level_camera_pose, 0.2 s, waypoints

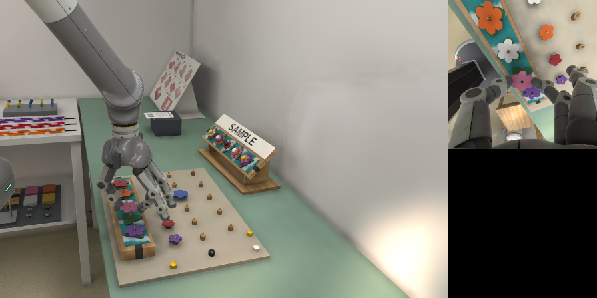R -194 496 832, 4 100 -1, 99 -4 -15, 35, tips 0 -31 176, 30 95 176, 0 28 177, -30 96 176. Base. Camera 585, 3 38 93, 100 -7 0
R451624458504600499599496485035t500500500i500500500m500500500r500500500 B500500500

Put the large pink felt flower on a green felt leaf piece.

R452626458504600499599496485020t500507498m500489497
